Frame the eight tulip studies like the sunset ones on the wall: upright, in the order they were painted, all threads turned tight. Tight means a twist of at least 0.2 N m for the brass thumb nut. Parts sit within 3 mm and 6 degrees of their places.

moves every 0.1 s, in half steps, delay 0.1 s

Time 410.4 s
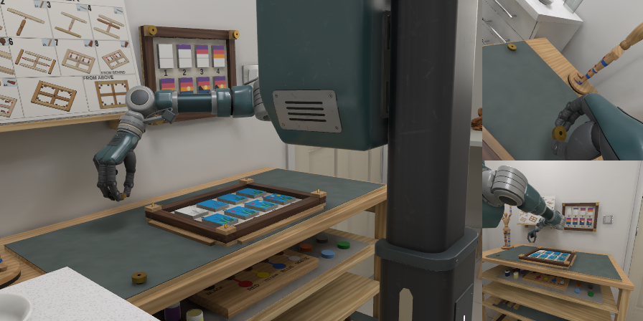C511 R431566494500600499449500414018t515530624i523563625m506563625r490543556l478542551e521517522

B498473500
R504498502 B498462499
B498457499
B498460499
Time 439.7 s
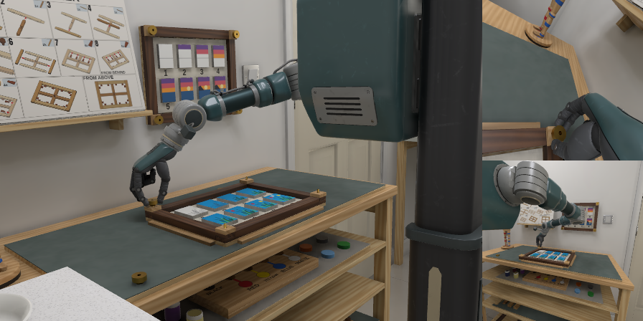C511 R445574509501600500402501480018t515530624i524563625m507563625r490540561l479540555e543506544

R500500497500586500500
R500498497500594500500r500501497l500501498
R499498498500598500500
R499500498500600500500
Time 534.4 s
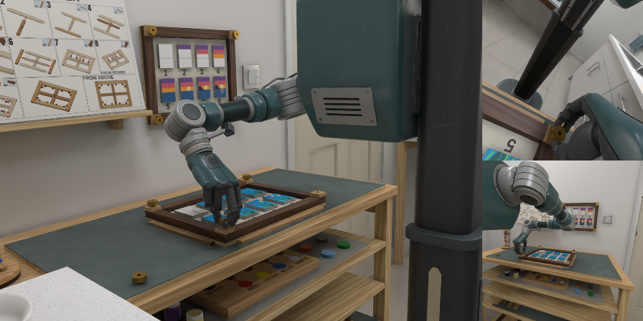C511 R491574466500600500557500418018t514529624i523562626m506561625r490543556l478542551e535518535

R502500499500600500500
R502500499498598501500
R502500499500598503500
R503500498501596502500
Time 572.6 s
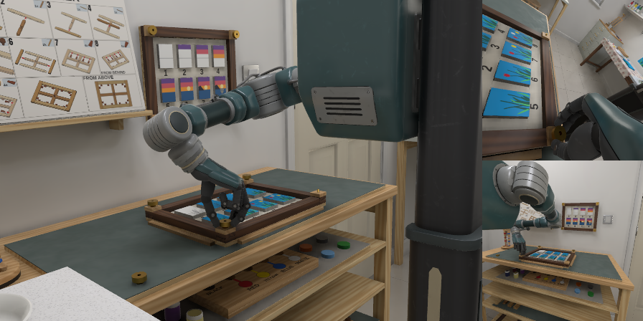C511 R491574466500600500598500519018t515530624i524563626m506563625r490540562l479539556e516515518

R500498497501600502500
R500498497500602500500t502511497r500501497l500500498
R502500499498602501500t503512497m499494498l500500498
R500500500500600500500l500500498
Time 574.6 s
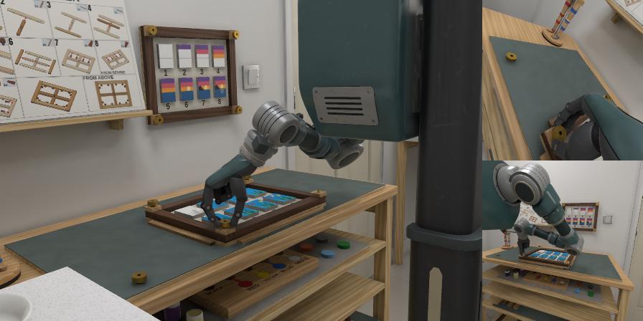C511 R491574466499600499402499522017t515530624i525562626m506563625r490543556l478542551e562548529

R500498497502522499500
hold
hold
R500500497502488499500t504513496i498492497
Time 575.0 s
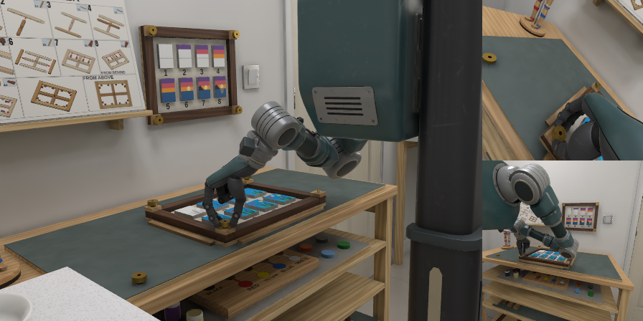C511 R491574466499600499407499537017t515530624i525562626m506563625r490543556l478542551e559553522

R500500497502472499500t502506499i499496499m500497499e508476531
R500500497502446499500t499500500i500501500m500501500
R500500497502426499500t499499500i500501500
R502500499500424500500t499499500i500501500m500502500
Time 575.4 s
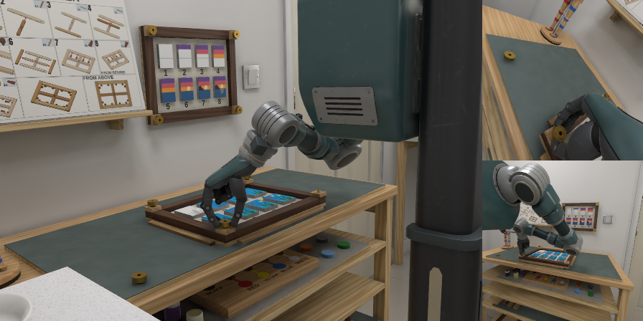C511 R491574466500600500401500510020t516529624i525564626m506564625r490543556l478542551e561548528

R502500499497436500500t499498500i500502500m500502500
R500498497497462500500t499497500i500503500m500504500
Rt500498500m500503500
Ri500503500m500501500r500499502l500499501
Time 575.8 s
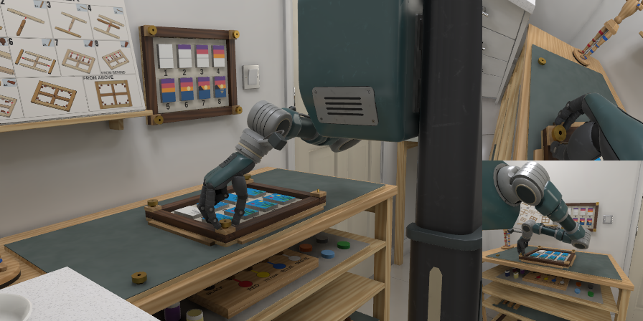C511 R491574466500600499404500473026t515526624i525567626m506567625r490543556l478542551e565539537

Ri499502500r500498504l500498504
Rt500503500i499495499m500498500r500497510l501497509
Rt500505500i499493499m500496500l501498507
Rm500496500
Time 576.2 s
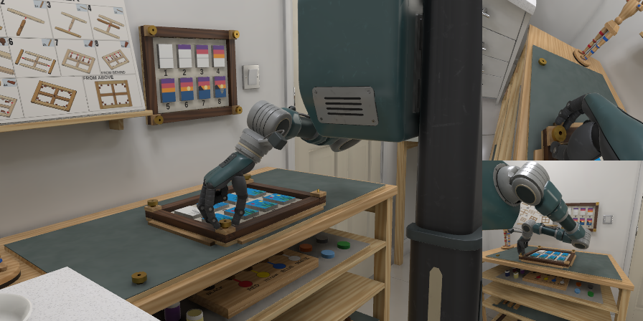C511 R491574466500600499404500473024t515527624i524566625m506567625r490540563l478539558e565539537

Rt500504500i499500500m500495500
Rt500501500i500499500m501500500
Rt501511497i499494498m500496498r500500499l500500499
Rt502519493i499489497m500492496r500500497l501500497
Rt502520493m499491496
R499500498500504500500i498489497m500490497r500500497l501501497
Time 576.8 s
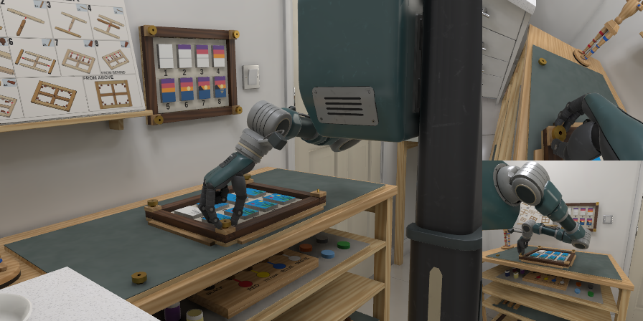C511 R491574466500600499404500473018t515531624i524563625m506564625r490540564l479539557e565539537

R498500497502526499500r500500497
R498500497502552499500m500491497r500500497l500500498e481536467
R499502498502566499500r500500497l500500498
R499502498503570500500t504523492i498489496m499490495l500501498
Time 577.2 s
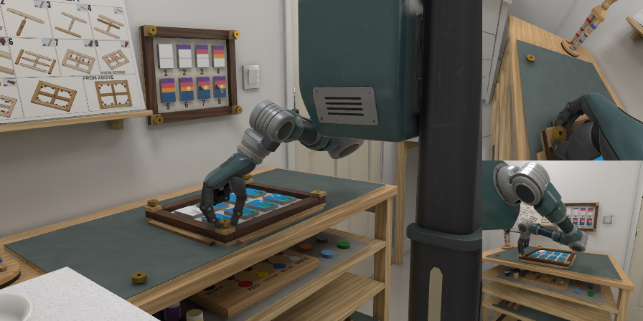C511 R491574466500600499400500497017t514530624i524562625m507563625r490540560l479539555e563543534

R499502498503570500500t505526491i498488496m499488495r500501497l500501498
R499502498500568500500t506528489i498487495m499488494l500501498
R499502498500560500500e467534445
R500500500502550499500i497488496r500501499l500501499
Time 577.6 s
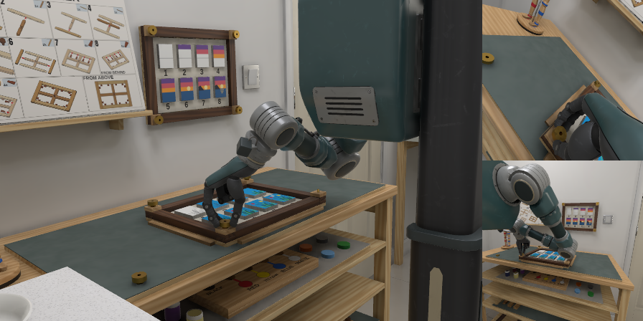C511 R491574466500600499411500545016t512530624i525561625m506563625r490541557l478541552e558553522

R500500500502530499500t508528489
hold
Rr499501499
hold
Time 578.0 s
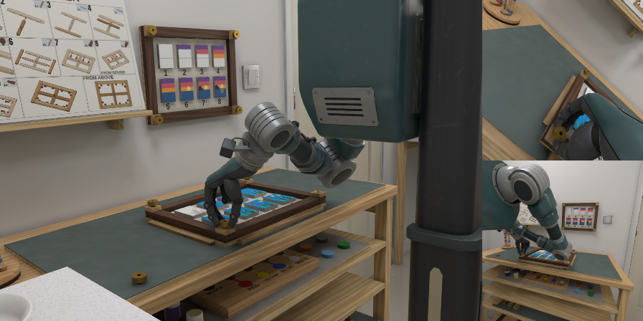C511 R491574466500600499420500560017t512531624i524562625m506563624r490541557l478542551e554557515

Rt506522493i498490497m500490497
Rt502508498i499497499m500497499r501500500
Rt500499500i500501500m500501500
Rt500499500i500501500
Rt500499500i500502500m500502500
Rt500499500i500502500m500502500
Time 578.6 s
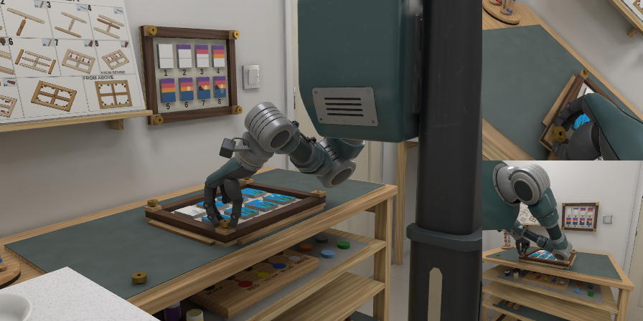C511 R491574466500600499420500560021t512528624i524564625m506565625r491542556l478542551e554557515

Rt500497500i500504500m500503500
Ri500503500m500501500
Rt501498500m500501500r500499502l500499501
Rt502499500r499499502
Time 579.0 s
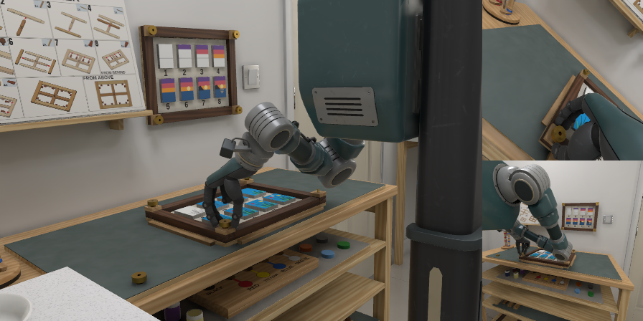C511 R491574466500600500420500560027t512525624i524567625m506567625r491542556l478542551e554557515

R499500496500494500500t502500500i500501500m500501500r499499506l501498505
R500500497500462500500t502500500r500499504l500500504
R500500497500428500500l500499503e536454573
R502500499500410500500r500500502l500500502
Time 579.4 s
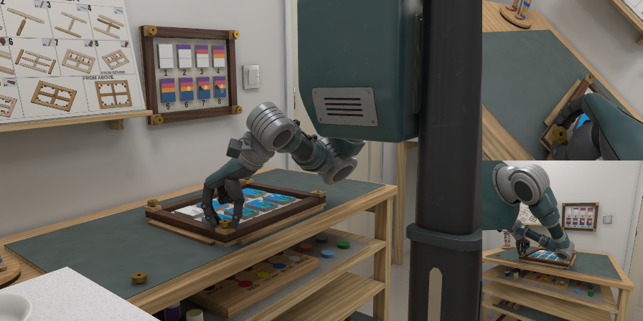C511 R491575466500600500411500545028t514525624i524568625m506568625r490540562l478540556e555555518

R502500499500408500500i499500500
R500498497500416500500r500500502l500500502
R500498497498430501500r500500502e524442554
R500498497498458501500r500500502l500500502
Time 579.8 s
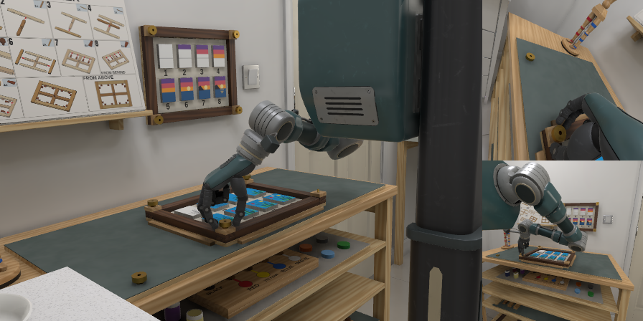C511 R491575466501600501401501485028t515525624i523568625m506568625r490540564l478540558e563543534

Rl501500501
hold
Rr500500501
Rt500503500i500497500m500498500
Rt500505500i500495500m500496500
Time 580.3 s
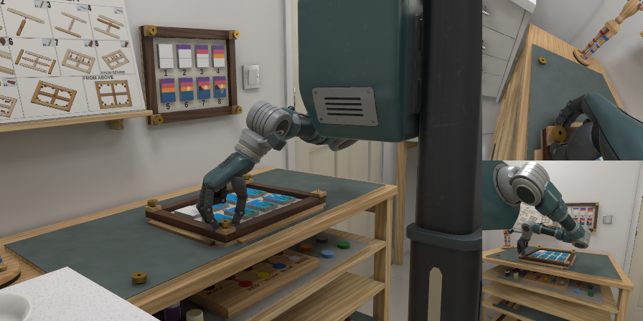C511 R491574466500600500404500473028t515525624i523568625m506568625r490540566l479540559e564538538

Ri500495500m500496500
Rt500504500i500495500m500496500
Rt500499500i501500500m500496500
Rt501505499i500497499m500498500
Rt502517495i499492497m500494497r500500497l500500498
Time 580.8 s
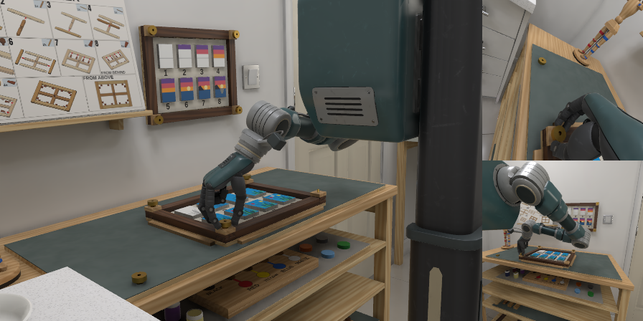C511 R491574466500600500404500473021t515527625i524564626m506563625r490540566l479540559e564538538

Rt502522493i498489497m500492496
R500500497500504500500r500500497l501500497
R499500496500526500500t502521493i498489496m499492496r500500497
R499500496500552500500i498488496m499491496r500500497l501500498
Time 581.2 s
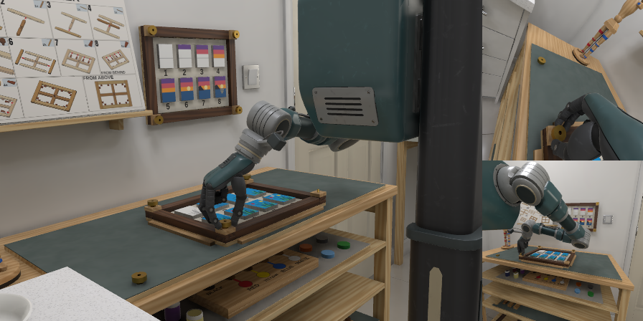C511 R491575466500600500403500476018t515530624i524563626m506563625r490540563l479540556e565538538

R499500496500566500500t502521493r500500497l500500498
R500498497500570500500t505523492m500490496r500500497l500500498
R500498497500570500500t508526490i498488496m500488495l500500498e469544444
R502500499502568499500t510528489i497487495m499486494r499501498l500501498
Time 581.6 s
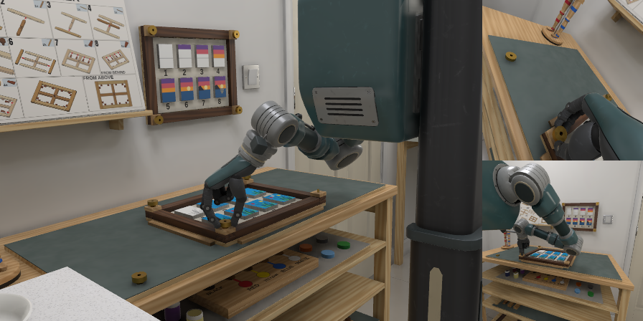C511 R491574465500600499403500522016t510531623i524561625m506563625r491540559l479540554e561548528

R502500499503560500500t511527490m499486494r499501498l500501498
R502498499503550500500t512527490
R502498499502530499500r500501499l500501499
hold
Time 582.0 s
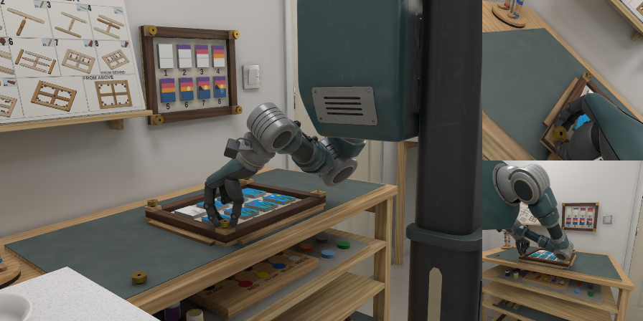C511 R491574465499600499419500558016t509531623i524561625m506564625r490541557l479541552e555556517

Rt514528489r500502499l500501499
hold
Rt511521493i498490497m499489495
Rt504507498i499497499m500496498r500499500
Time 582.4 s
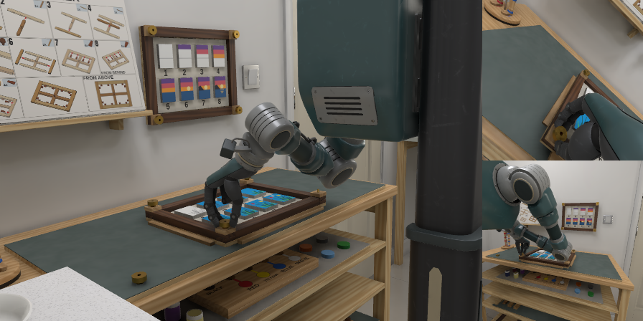C511 R491574465500600500420500560017t510531624i524561625m506564625r490543556l478542551e554557515

Rt500499500i500501500m500501500l500500501
Rt500499500
R502500499500500500500t500498500i500501500m500501500
Rt500498500i499501500m500502500
Rt500496500i499503500m500504500
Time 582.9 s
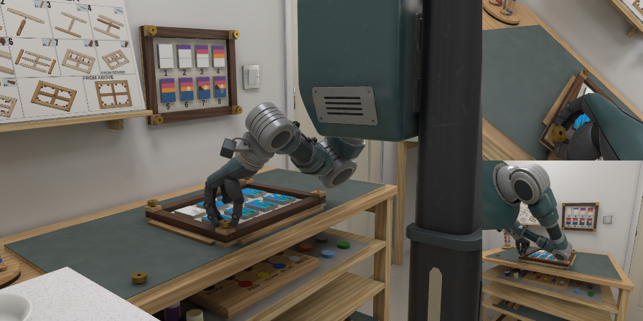C511 R491574466500600499420500560021t509528624i525564625m506566625r490541556l478542552e554557515

Rt500497500i499503499m500502500
Ri500502499
Rt502499500i500501500r500500503l501498502
R499500498500494500500t504499501r500499504l500499502
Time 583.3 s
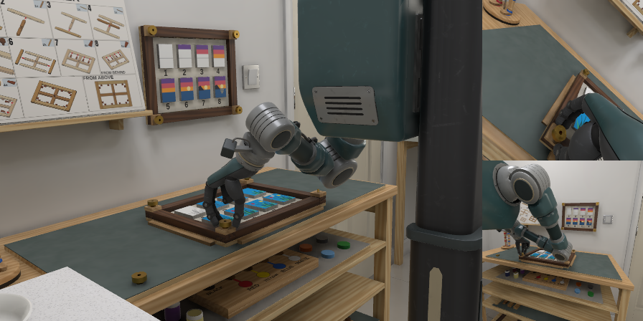C511 R491574466500600499420500560027t509525624i524567625m506569625r490541557l478542552e554557515

R499500498500462500500t505500501i500501501r500501505l501498505e516476543
R499500498500428500500r500499505
R502500499500408500500r500499505l500500503
R502498499500406500500t501500500l500500502e544430584
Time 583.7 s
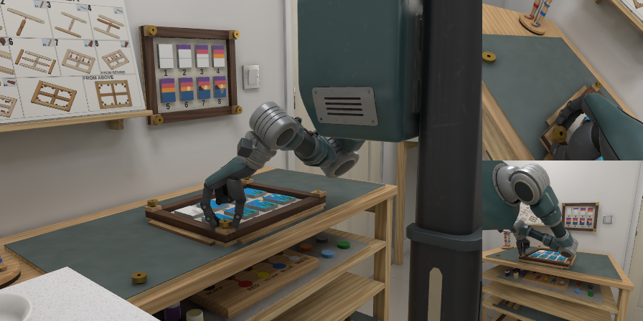C511 R491575466500600500405500530028t514525624i524568626m506568625r490541563l479539557e557552523

R500498497500416500500r500500502l500500502
R500498497498432501500
R499498496498458501500
R500498497
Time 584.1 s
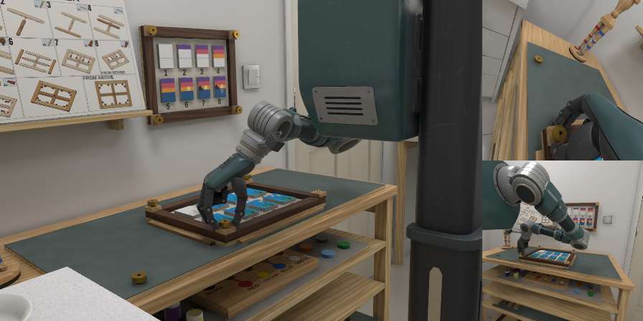C511 R491575466500600500403500476028t515525624i524568626m506568625r490540566l478539559e564540536

hold
hold
Rt500503500i500496500m500497500
Rt500506500i500494500m500495500
Ri500494500m500495500
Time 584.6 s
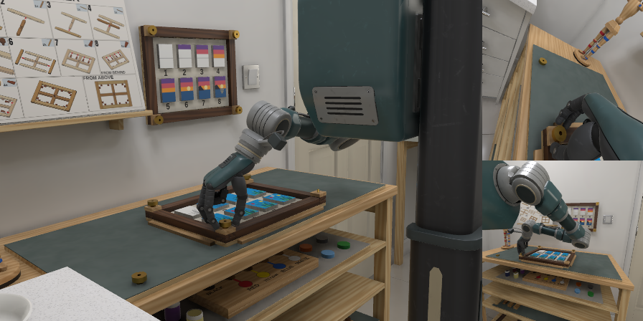C511 R491574466500600500404500473027t515526624i524567626m506568625r490540566l478539559e565538538

Rt500505500i500494500m500495500
Rt501505499i499496499m500498499
Rt502516495i498492497m500493497r500500498l501500499
Rt503526490i498487495m500489495r500500497l501500497
Rt503529488i498485494m499487494r500500497
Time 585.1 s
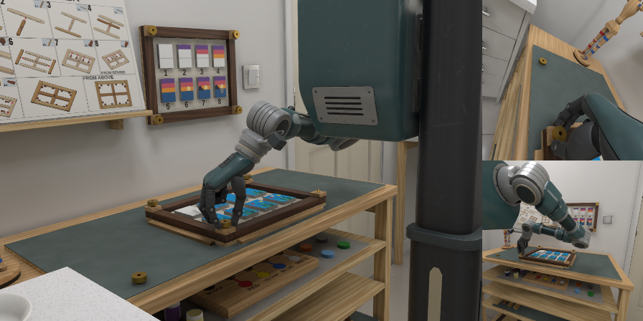C511 R491574466500600500404500473018t515530625i524563626m506563625r490540565l479539558e565538538

R500500497500504500500t503529488i498484494m499486494r500500497l500500498
R499500496500528500500r500500497l500500498
R499498496500552500500t503528489r500500497l500501498
R500498497500566500500r500500497l501501498e477546455
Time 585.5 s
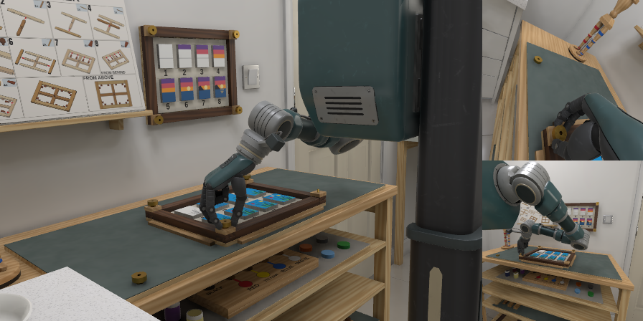C511 R491575466500600499401500485016t513531624i525562625m506563625r490540561l479540555e565540536

R499500498500568500500
R499500498500570500500t509528489i496486495r500501497l500501498
R500498500502568499500
R500498500502562499500t514528489m500484493l500501498
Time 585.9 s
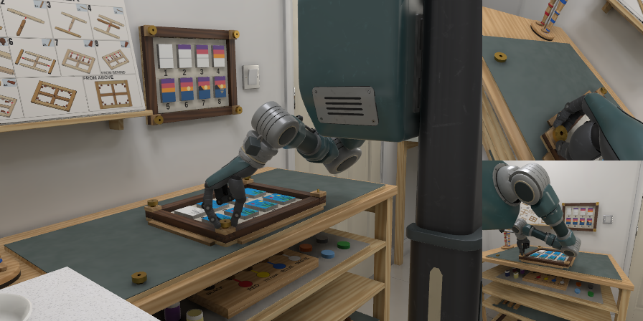C511 R491575465500600498406500534014t507532623i526560625m506564625r491541558l479541552e560550526

R500498497502550499500t516528489m500487494r499501499l500501499e470526452
R501498494502530499500
Rt518528489i496484494r499502499
Rt516526489i496481493m499492496
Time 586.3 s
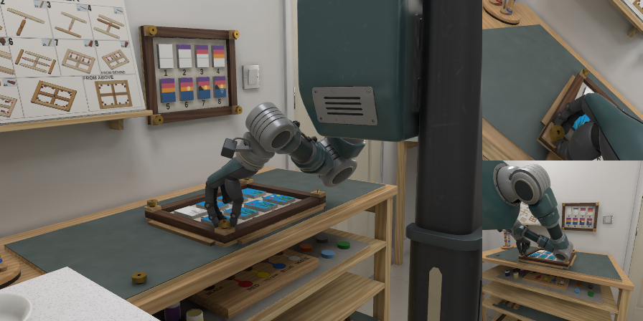C511 R491574466500600499420500560012t508534623i525563626m507558623r490542556l478542551e554556516

hold
R499498491500498500500t513520493i497485495m499494498
Rt504507499i499495499m500498500
Rt500499500i500501500m501501500
Rt500499500m501501500
R500500493t501499499i499502499m500502499
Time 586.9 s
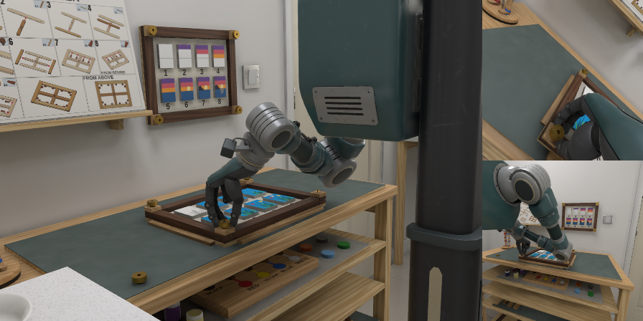C511 R491574466500600500420500561014t508533623i525564626m506559624r490543556l478542551e554556515

Rt501498500i499502500
Rt503494500i499505500m500505500r500499501l500499501
Rt506489501i500507500m500511501r500499502l500500503
Rt505492501i500505499m500512501r500498506l500499504
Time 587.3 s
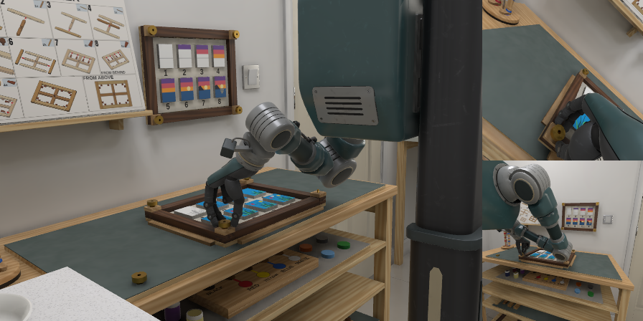C511 R491574466500600499420500560021t508529623i524568626m506563624r490542556l478542551e554556515

Rt504496501m500507501r500499504l501498506
Ri499500500m500501501l501497504
R499492498m500498500r500500502l500500502
R499482498m500498500l500500502e483486510
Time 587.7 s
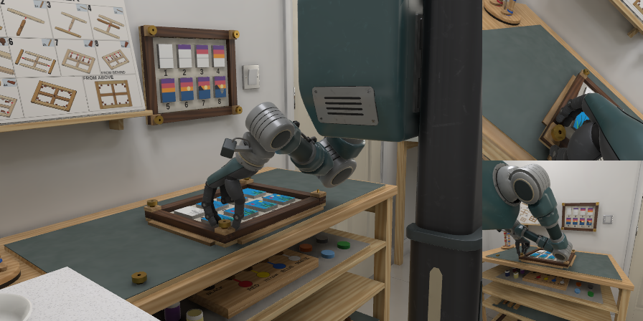C511 R491574466500600499420500560037t514521624i524572625m506574625r490541561l478540557e554556515

R491468504r500500502e453446541
R484460512r500500502e441422555
R470458527r500500502l501499501e451418555
R455466543r500500502e476438545
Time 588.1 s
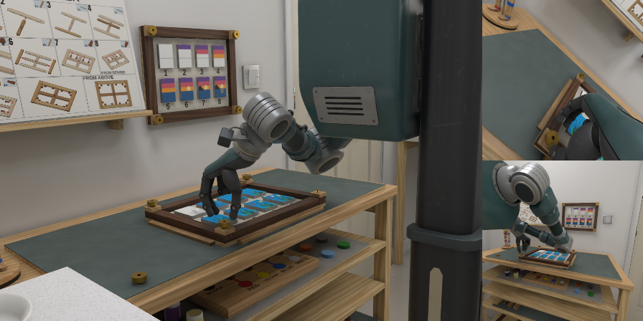C511 R489569467500600500420500560035t514521624i524572626m506572625r490541564l478540559e546547522

R436476559e495454538
R423488571500498500500e506464532
R416496578e507466530
R414500580
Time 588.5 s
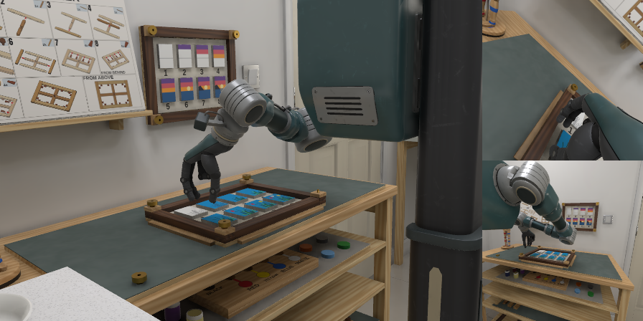C511 R477564479500600499420501559035t514521624i524572626m506572625r490541566l479539560e543536530

R414500580
R414498580
R418506574
R427520566501498502500
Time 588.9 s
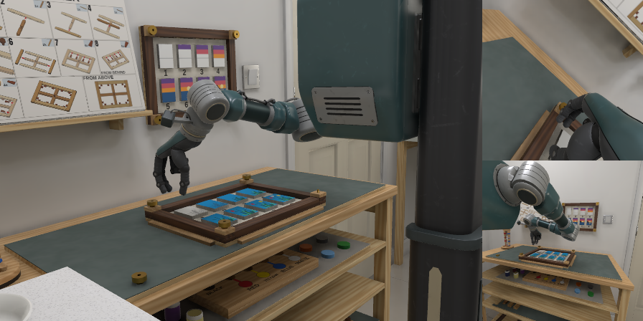C511 R459564496501600499419501559035t514521624i524572626m506572625r490541566l479539560e542531533

R442526552
R461526535
R479520518
hold
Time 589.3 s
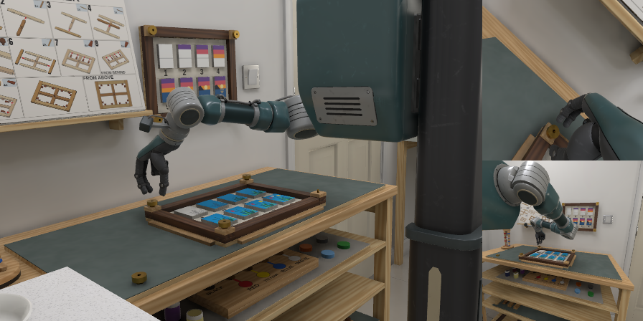C511 R446568508500600499419501558035t514521624i524572626m506572625r490541566l479539560e540530532

R499502498
hold
hold
R499506496t501503500i500498500m500499500
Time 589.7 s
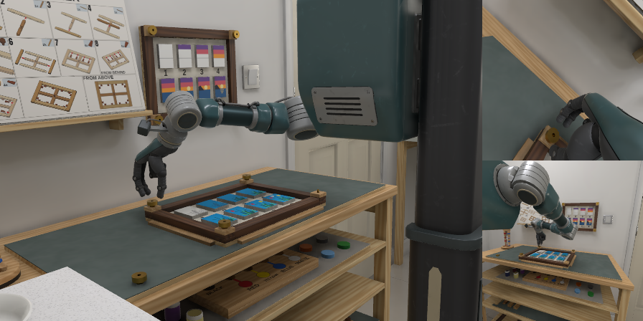C511 R445569509500600500419500558035t514521624i524572626m506572625r490541566l479539560e540530532

R499512496t501508499i500496499m500497499r500500499l500501498
R499518496t501502500i500498500m500499500r500500501l500500499
R500520497t500499500m500499500r500500501
R500518497
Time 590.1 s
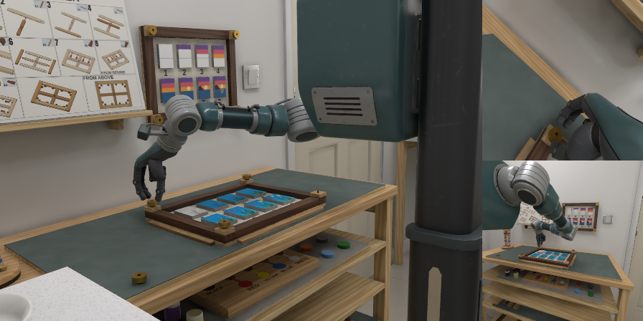C511 R445572509500600500419500558029t515526624i524569625m506570625r490540566l478539559e540531532

R500514497
R500508497
hold
hold
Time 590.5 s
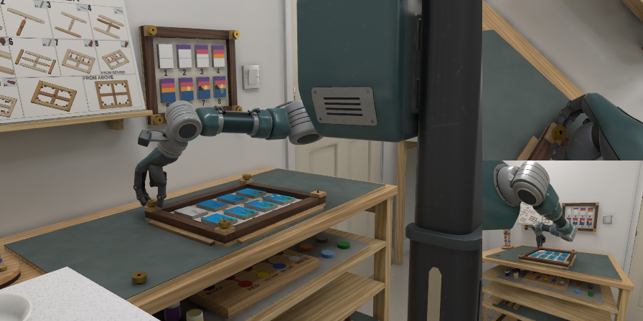C511 R445575509500600500419500558031t515524624i524570626m506570625r490540566l478539559e540533531

Rt500502500i500497500m500498500
Rt500504500i500494500m500496500
Rt500504500i500494500m500496500
Rt500504500i500494500m500496500
Rt500504500i500499499m500496500
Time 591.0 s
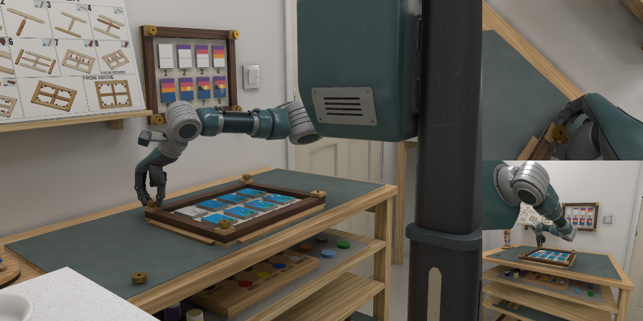C511 R445575509500600500419500558023t515527624i524565626m506566625r490540566l478539559e540533531

Rt500504500i500500499m500496500
Rt499500500i500497499m500501500
Rt501510497i499491498m500496498r500500499
Rt502519494i498488497m499491496r500500497l501500497
Rt502520493i498488496
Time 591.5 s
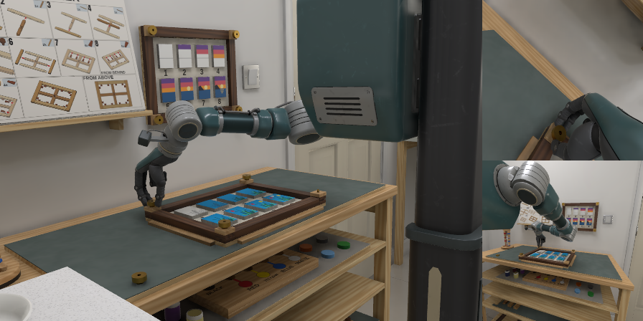C511 R445575509500600500419500558018t515530624i524563625m506563625r490540566l478539559e540533531

R500500497502504499500m500491497r500500497
R499498498502528499500t502520493i498488496r500500497l501501497
R498498497500554500500
R498498497500566500500t503522492i497487496m499490496r500500497l500501498
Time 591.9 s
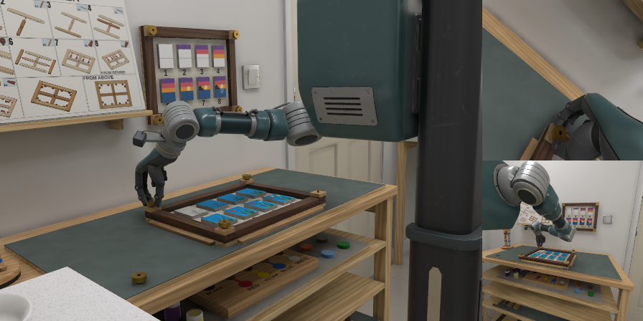C511 R445575509500600500427500568017t513530624i524562625m507563625r490540561l479539555e539533529

R500498497502568499500t506525491i497487496m499488495r500501497l500500498
R502498499502570499500t510528489i497487495m499486493l500500498e452502451
R500498497502568499500i497486495m499487494r500501497l500501498
R499496496502560499500t513527490i497485495e455492456
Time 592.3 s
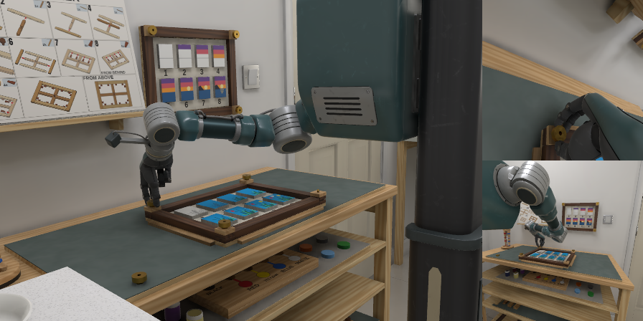C511 R445575509500600500468500595015t508531623i524562625m506561624r490541558l479540552e530536520

R499496496500550500500e462482471
R499496498500530500500t515527490m500489495r500501499l500501499
Ri496483494
Rt516527489r499501499
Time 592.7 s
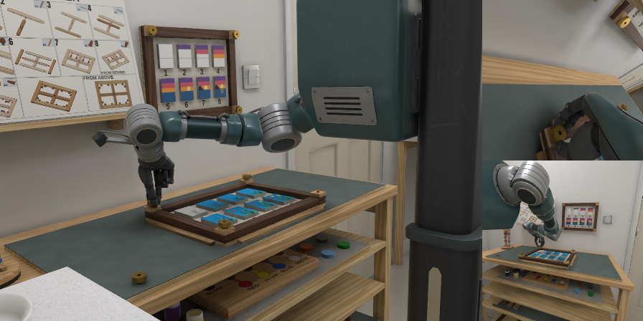C511 R445575509501600500497500600014t508532623i525562626m505561624r490542556l478541551e523534513

hold
R498498497t513521493i497487496m500493497r500501500
Rt505507499i499495499m500497499r501500500
Rt500499500i500500499m500501500
Rt500499500i500501500m500501500
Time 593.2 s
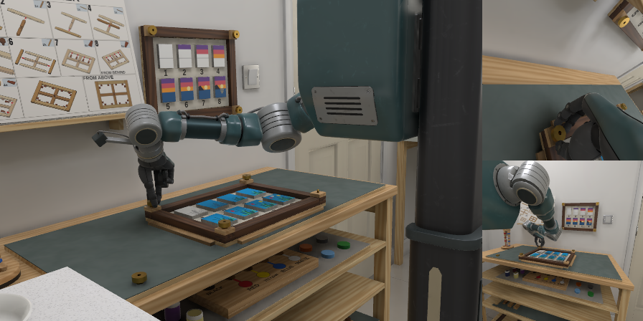C511 R445575509501600500497500600015t508531623i525563626m505561624r490543556l478542551e523534513

Rt501499500i500502500m500501500
Rt501498500i500502500m500502500
Rt502495500i499506500m500505500r500499502l500499501
Rt505495501i499505500m501506500r500497503l500499503
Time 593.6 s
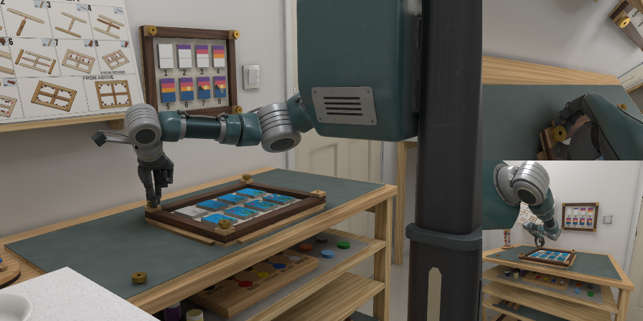C511 R445575509501600500497500600020t507529623i525565626m505564625r491542556l478542550e522533513

Rt506497501i499503500r499498506l501497504
Rm501501500l501499505
R502498499501496502500t503501500i500499499r500500503
R502498499501476502500r500500502l500500502
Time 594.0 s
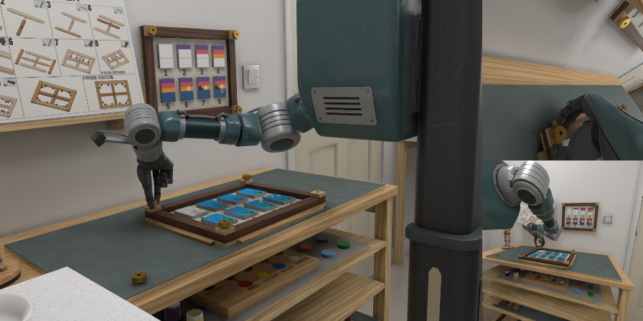C511 R444575509501600500497500600030t513524624i524569626m506569625r490540562l479539555e522533513

R502500499500456500500r500500502l500500502e527496537
R502500499500450500500r500500502
R502498499500456500500r500500502l500500502
R500498497500474500500
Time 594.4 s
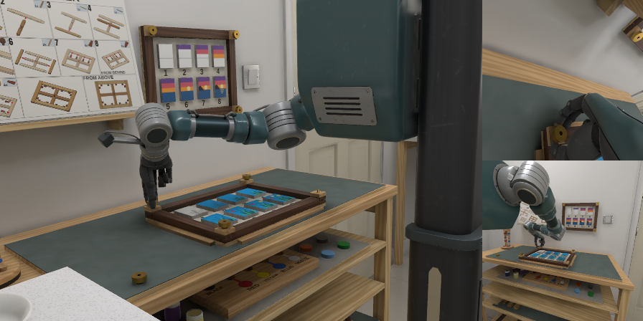C511 R445575509500600500472500596028t514525624i524568625m506569625r490540564l479539558e527533519

hold
R500500497
hold
Rt501502500i500499500m500498500
